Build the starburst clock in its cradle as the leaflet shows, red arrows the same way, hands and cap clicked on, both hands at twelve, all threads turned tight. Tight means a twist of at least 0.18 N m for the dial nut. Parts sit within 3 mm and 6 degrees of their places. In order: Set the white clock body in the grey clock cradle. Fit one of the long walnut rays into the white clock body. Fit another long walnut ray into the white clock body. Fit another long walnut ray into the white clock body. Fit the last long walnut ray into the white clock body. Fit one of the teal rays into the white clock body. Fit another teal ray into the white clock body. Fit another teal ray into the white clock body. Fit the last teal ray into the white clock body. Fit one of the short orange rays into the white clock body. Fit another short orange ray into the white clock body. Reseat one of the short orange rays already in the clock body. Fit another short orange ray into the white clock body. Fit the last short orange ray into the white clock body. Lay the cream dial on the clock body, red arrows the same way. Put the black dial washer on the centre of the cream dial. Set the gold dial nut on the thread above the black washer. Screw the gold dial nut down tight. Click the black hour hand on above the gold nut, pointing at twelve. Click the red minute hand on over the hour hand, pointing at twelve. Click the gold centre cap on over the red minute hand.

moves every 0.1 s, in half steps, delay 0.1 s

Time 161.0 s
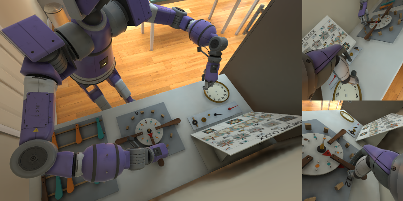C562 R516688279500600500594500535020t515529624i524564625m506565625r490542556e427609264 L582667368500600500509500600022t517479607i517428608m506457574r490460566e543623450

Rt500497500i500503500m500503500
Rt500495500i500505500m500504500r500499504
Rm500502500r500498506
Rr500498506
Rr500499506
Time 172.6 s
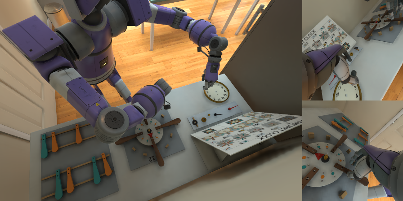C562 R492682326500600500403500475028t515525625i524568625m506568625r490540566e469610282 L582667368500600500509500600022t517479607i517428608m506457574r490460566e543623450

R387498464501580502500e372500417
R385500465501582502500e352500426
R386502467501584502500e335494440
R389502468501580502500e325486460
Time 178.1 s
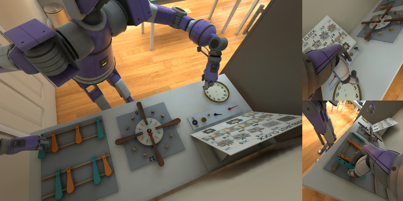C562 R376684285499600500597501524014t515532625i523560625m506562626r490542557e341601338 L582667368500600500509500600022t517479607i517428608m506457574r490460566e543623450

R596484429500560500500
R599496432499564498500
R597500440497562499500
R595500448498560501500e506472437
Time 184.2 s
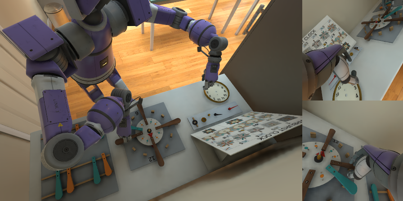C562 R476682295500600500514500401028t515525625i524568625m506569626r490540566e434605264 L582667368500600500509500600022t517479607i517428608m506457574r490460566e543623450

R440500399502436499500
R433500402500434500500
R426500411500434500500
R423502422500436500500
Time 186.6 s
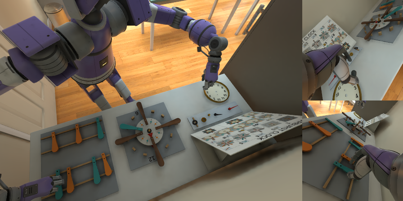C562 R402685246500600500594500534028t515525625i524568625m506569626r490540566e359594289 L582667368500600500509500600022t517479607i517428608m506457574r490460566e543622450

hold
hold
R499518503
R500534504
R502538504
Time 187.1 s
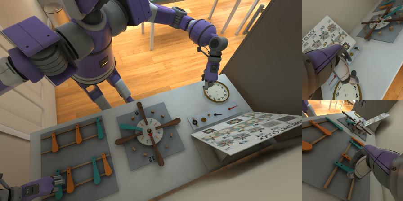C562 R402688246500600500594500534028t515525625i524568625m506569626r490540566e361594288 L582667368500600500509500600022t517479607i517428608m506457574r490460566e543622450

R501530502
R500516500
hold
hold
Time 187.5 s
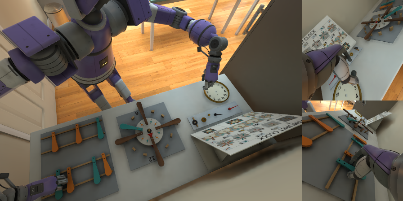C562 R402692246501600500594499534028t515525625i524568625m506568625r490540566e363595285 L582667368500600500509500600022t517479607i517428608m506457574r490460566e543622450

R500502500
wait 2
Rt500506500i500496500m500495500
hold
Rt500506500i500496500m500495500
Rt500505500i500496500m500495500
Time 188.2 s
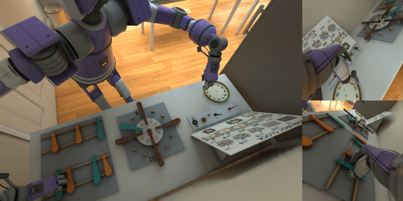C562 R402692246500600500594500534019t515530625i524564625m506564625r490540566e363595285 L582667368500600500509500600022t517479607i517428608m506457574r490460566e543622450

Rt500505500i500496500m500495500
Rt500500499i500496500m500500499
Rt500500499i500495500
Rt500505499i500499500m500497499
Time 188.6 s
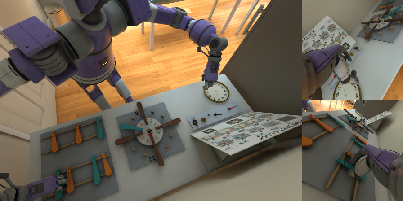C562 R402692246500600500594500534017t515530625i524560626m506563625r490540566e363595285 L582667368500600500509500600022t517479607i517428608m506457574r490460566e543622450

Rt501511498i499499499m500494499r500500499
Rt501515496i499498498m500493498r500500497
R500486500t501515496i499495498m500493497
R503462501t501513496r500500497
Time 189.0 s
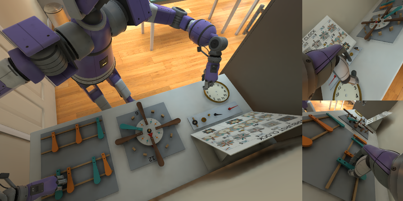C562 R402691246500600500594500534014t515533624i523561625m507562626r490540563e362595286 L582667368500600500509500600022t517479607i517428608m506457574r490460566e543622450

R524448510500504500500m499492497r500500497
R561454523500510500500
R594470533500514500500r500500497
R607486537500516500500
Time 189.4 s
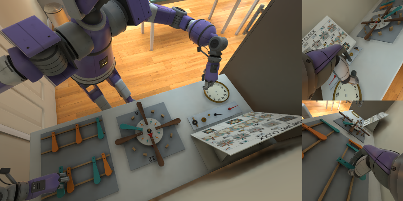C562 R413682251500600500596500528014t515533625i524561625m506562626r490540560e358592291 L582667368500600500509500600022t517479607i517428608m506457574r490460566e543622450

R614496540500518500500r500501497
R611500539502518499500
R616500541502518499500
R611500539500518500500r500501498
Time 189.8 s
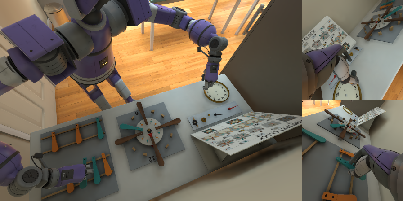C562 R438682260499600500599501516014t515533625i524561625m506562626r490541557e363592285 L582667368500600500509500600022t517479607i517428608m506457574r490460566e543622450

R614500542500518500500
R612500541499518498500
R614500540501518497500
R613500538502518499500
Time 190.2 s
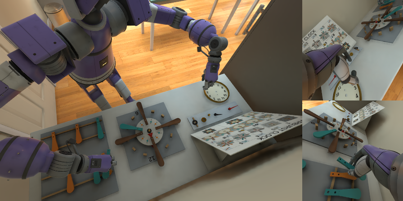C562 R463682269500600500600500503014t515533625i524561625m506562626r490542556e376596275 L582667368500600500509500600022t517479607i517428608m506457574r490460566e543622450

R613500538500520500500
R613500538497520499500e595532457
R612500537499518498500
R608498534499518498500
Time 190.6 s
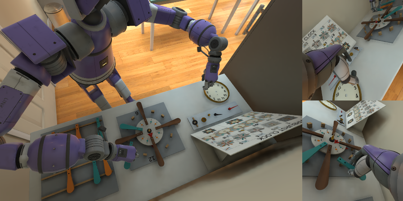C562 R488682278500600500599500489014t515533625i524561625m506562626r490542556e396604266 L582667368500600500509500600022t517479607i517428608m506457574r490460566e543623450

R587506530500516500500
R555518520500510500500
R525520509
R508510502
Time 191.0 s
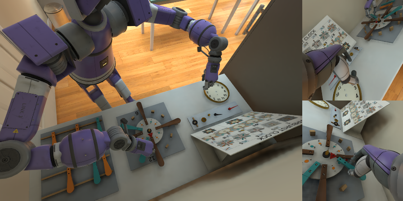C562 R501685283499600500598501482014t515533625i524561625m506562626r490542556e410611264 L582667368500600500509500600022t517479607i517428608m506457574r490460566e543623450

Rt500512497m500491497r500501500
hold
hold
hold
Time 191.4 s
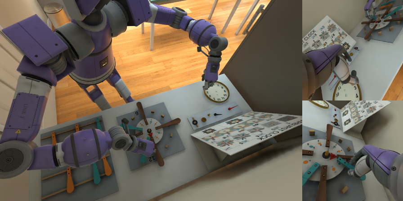C562 R502685283500600500598500482014t515532625i523560625m506561626r490543556e410611264 L582667368500600500509500600022t517479607i517428608m506457574r490460566e543623450

hold
hold
R501504502500492500500
R501508502500486500500
R501508502500490500500
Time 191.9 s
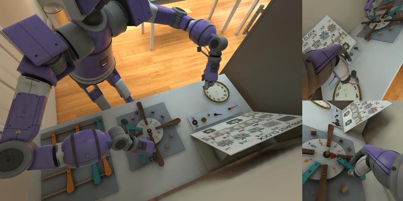C562 R502686283500600500599500487014t515532625i523560625m506561626r490543556e411611264 L582667368500600500509500600022t517479607i517428608m506457574r490460566e543623450

R500510500
R500510500
R500510500
hold
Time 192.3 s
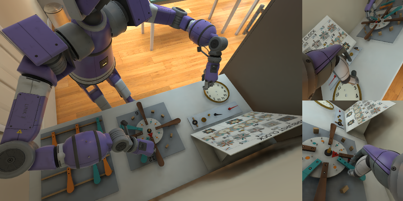C562 R502688283500600500599500488014t515532625i523560625m506561626r490543556e411611264 L582667368500600500509500600022t517479607i517428608m506457574r490460566e543623450

Ri500496499m500492496
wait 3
Rt500507498i499498499m499496498
Rt499500500i499500500m500499500
Rt500499500i500501500m500501500
Rt500498500i500502500m500502500
Rt500498500i501502500m500502500
Rt500497500i500503500m500503500
Rt500494499i500506500m500505500r500498504
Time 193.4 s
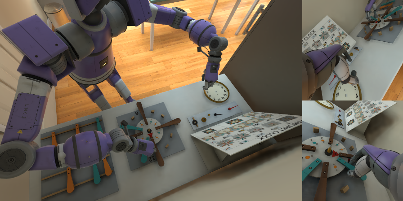C562 R502688283500600500599500488020t515529625i524563625m507564626r490543556e411612264 L582667368500600500509500600022t517479607i517428608m506457574r490460566e543623450

Rt500496499i500505500r500499505
Rr500499505
Rr500499506
R497488499500498500500
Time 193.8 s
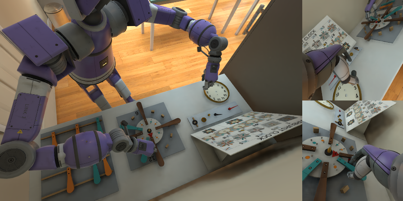C562 R502688283500600500599500488028t515525624i524568625m507568625r490541562e411612264 L582667368500600500509500600022t517479607i517428608m506457574r490460566e543623450

R492468498r500499504
R468464488500492500500
R431478474500484500500
R406496465500480500500
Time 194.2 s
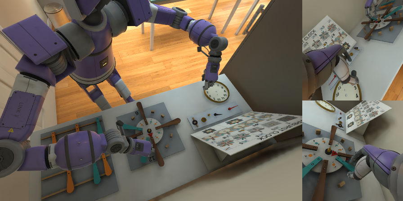C562 R494682281500600500600500495028t515525624i524568625m507568625r490540566e402606265 L582667368500600500509500600022t517479607i517428608m506457574r490460566e543623450

R395500462500478500500
R395502462503476501500
R394502460501476502500
R395504459500476500500
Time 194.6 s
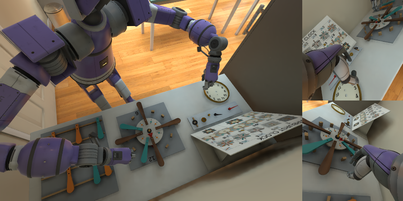C562 R471682272500600500599500512028t515525624i524568625m507568625r490540566e382599271 L582667368500600500509500600022t517479607i517428608m506457574r490460566e543623450

R395504462500476500500
R397502463500476500500
R403500465500476500500
R421506473500480500500
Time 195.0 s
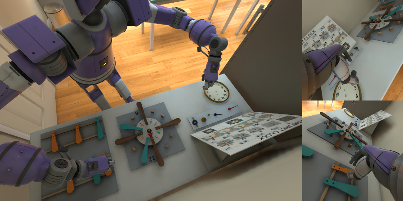C562 R448683263500600500596500529028t515525624i524568625m507568625r490540566e370595279 L582667368500600500509500600022t517479607i517428608m506457574r490460566e543623450

R448514481500488500500
R474514489501494502500
R490508494
hold
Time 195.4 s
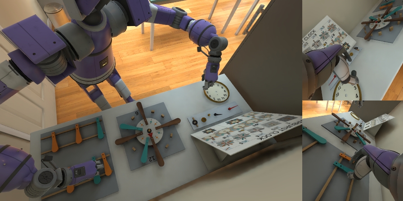C562 R441685260500600500594500534028t515525624i524568625m507568625r490540566e369594280 L582667368500600500509500600022t517479607i517428608m506457574r490460566e543623450

hold
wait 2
R500516504
R501532506
R501536502
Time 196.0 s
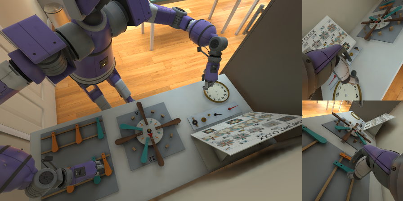C562 R441687261500600500594500534028t515525624i524568625m507568625r490540566e370595279 L582667368500600500509500600022t517479607i517428608m506457574r490460566e543623450

R501530502
R500518500
hold
hold
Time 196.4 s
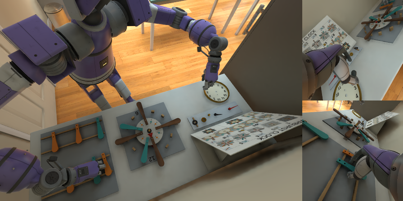C562 R441693261500600500594500534028t515525624i524568625m507568625r490540566e372596277 L582667368500600500509500600022t517479607i517428608m506457574r490460566e543623450

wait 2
Rt500504500i500496500m500495500
hold
Rt500504500i500496500m500495500
Rt500504500i500495500m500494500
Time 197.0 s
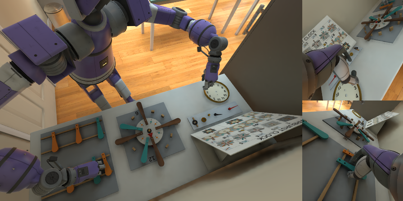C562 R441693261500600500594500534021t515528624i524565625m507564626r490540566e372596277 L582667368500600500509500600022t517479607i517428608m506457574r490460566e543623450

Rt500504500m500494500
Rt500501500i500495500m500497500
Rt500499500i500495500m500500499
Ri500495500
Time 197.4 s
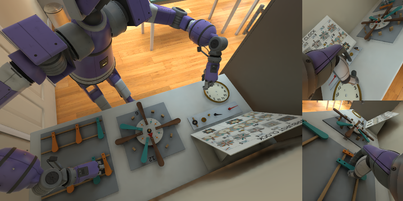C562 R441692261500600500594500534016t515529625i524560625m507561626r490540566e372596277 L582667368500600500509500600022t517479607i517428608m506457574r490460566e543623450

Rt500501500i499499500m500498499
Rt500507498i499499499m499496499
Rt501511497i499498498m499494498r500500497
Rt501509498i500498499m500496499
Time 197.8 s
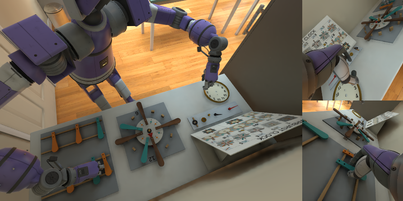C562 R441692261500600500594500534015t515529624i524558625m506560625r490540566e372596277 L582667368500600500509500600022t517479607i517428608m506457574r490460566e543623450

R501486502t501508498i499496499m500495498r500500497
R503460501t500508498r500500497
R525448495500494500500
R564454492500482500500t500509498r500500497
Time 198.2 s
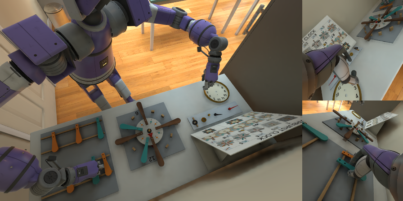C562 R442687261500600500594500535014t515530624i523558625m506560625r490540561e370595279 L582667368500600500509500600022t517479607i517428608m506457574r490460566e543623450

R595470491500474500500r500500497
R612488493500470500500m500494498
R616498500500468500500t500510498r500501498
R618498508500466500500t500511497i499495498r500501498e612522454
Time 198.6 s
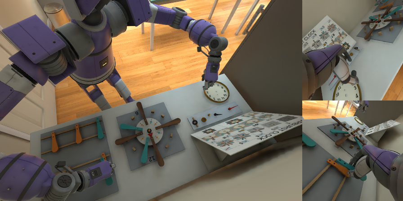C562 R463682260500600500585500553014t515530624i523558625m507560625r490540558e388600268 L582667368500600500509500600022t517479607i517428608m506457574r490460566e543623450

R615500519500466500500m499494497e615518464
R615500530499466498500r500501499e615518473
R611502539499464498500
R607498549500464500500
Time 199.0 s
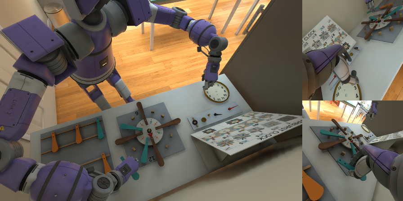C562 R489682265500600500568500573014t515530624i523558625m506559625r490542556e413604263 L582667368500600500509500600022t517479607i517428608m506457574r490460566e543623450

R602498560500464500500i500496499r499501499
R595500569497464499500e610510513
R591500578499466498500e606506519
R582500583500468500500e600508527
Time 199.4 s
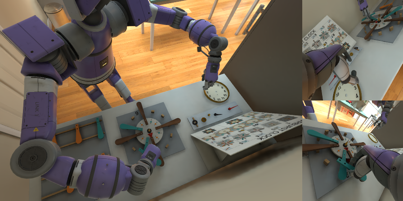C562 R511681279500600500545500589014t515530624i524558625m506560625r489543556e438607265 L582667368500600500509500600022t517479607i517428608m506457574r490460566e543623450

R574502589500468500500e596512534
R568498590499470498500e589508538
R553508576500476500500e570512537
R532518546500486500500
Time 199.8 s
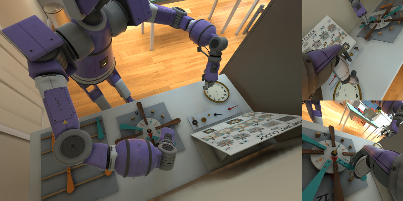C562 R526682298500600500523500597014t515530624i524558625m506560625r489543555e457610273 L582667368500600500509500600022t517479607i517428608m506457574r490460566e543623450

R515520524500492500500
hold
hold
hold
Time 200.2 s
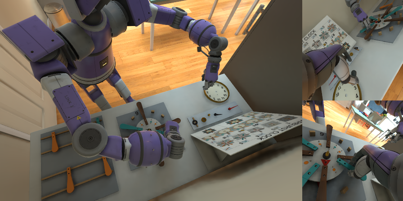C562 R529685303500600500518500598014t515530624i524558625m506560625r489543555e460612276 L582667368500600500509500600022t517479607i517428608m506457574r490460566e543623450

R500500500
hold
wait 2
R499504503500494500500
R498508505500490500500
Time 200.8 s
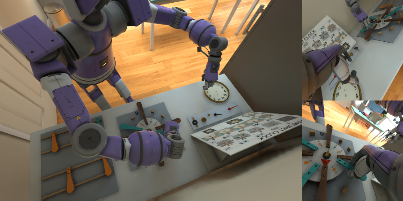C562 R529685303500600500517500599014t515530624i524558625m506560625r489543555e460612276 L582667368500600500509500600022t517479607i517428608m506457574r490460566e543623450

R500510504
R500510500
R500512500
R500512500
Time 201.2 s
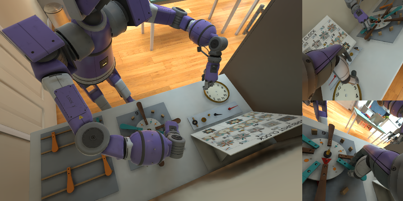C562 R529687303500600500514500599014t515530624i524558625m506560625r489543555e461613277 L582667368500600500509500600022t517479607i517428608m506457574r490460566e543623450

hold
hold
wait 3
Rt500506499i500498499m500497499
Rt501500500i500499500m500499500
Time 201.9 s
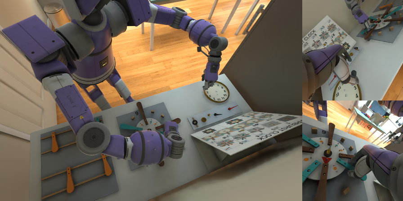C562 R529688303500600500514500599014t515530624i524558625m506560625r489543555e461614277 L582667368500600500509500600022t517479607i517428608m506457574r490460566e543623450

Rt500499500i500501500m500501500
Rt500499500i500502500m500502500
Rt500498500i500503500m500503500
Rt500498500i500503500m500503500
Rt500496500i500507500m500506500r500499504
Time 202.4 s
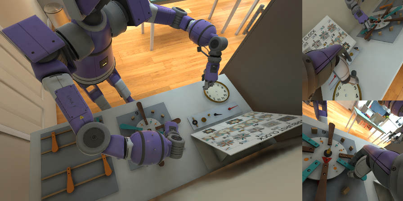C562 R529688303500600500514500599020t515527625i524561625m506563625r489543555e461614277 L582667368500600500509500600022t517479607i517428608m506457574r490460566e543623450

Rt500498500r500499505
Ri500505500r500499506
Rt500501500r501499505
R500490500r501499505
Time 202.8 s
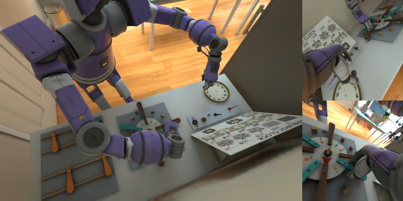C562 R529688303500600500514500599027t515525625i524567625m506568625r489541562e461614277 L582667368500600500509500600022t517479607i517428608m506457574r490460566e543623450

R500474500
R500456500r500499502
R498442501r500499501e491464484
R499440498e492462486
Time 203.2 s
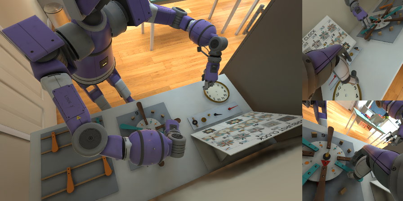C562 R529679303500600500514500599027t515526625i524568625m506568625r490540565e460609275 L582667368500600500509500600022t517479607i517428608m506457574r490460566e543623450

R500454500e495472491
R500472500
hold
hold
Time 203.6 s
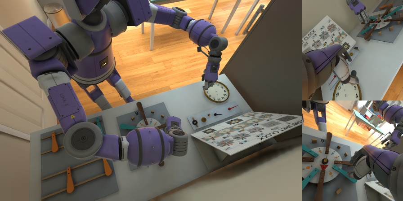C562 R529672303500600500514500599027t515526625i524568625m506568625r490540566e459605274 L582667368500600500509500600022t517479607i517428608m506457574r490460566e543623450

hold
B500502501
B498509502
B496518503
B495523505
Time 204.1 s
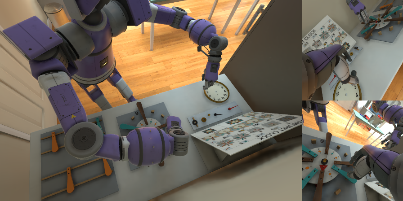C562 R530672305500600500514500599027t515526625i524568625m506568625r490540566e461605277 L583667370500600501508499600022t517479607i517428608m506457574r490460566e545623454

B495524506
B496519504
B498512502
hold
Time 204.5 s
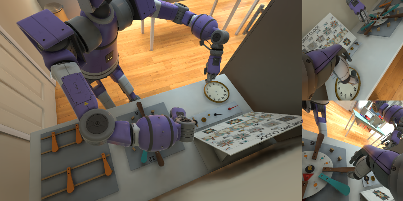C562 R536672316500600500512500599027t515526625i524568625m506568625r490540566e467605285 L588667381500600500507500600022t517479607i517428608m506457574r490460566e548623463

hold
hold
hold
hold
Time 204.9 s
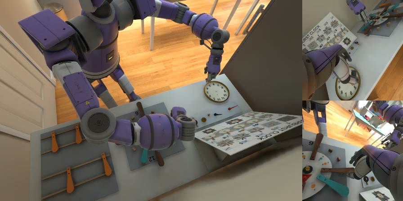C562 R536672315500600500512500599027t515526625i524568625m506568625r490540566e467605285 L588667381500600500507500600022t517479607i517428608m506457574r490460566e548623463

R475498500500508500500t500499500m500501500
R444498499500518500500
R416498496500526500500
R393496497500532500500e379478455
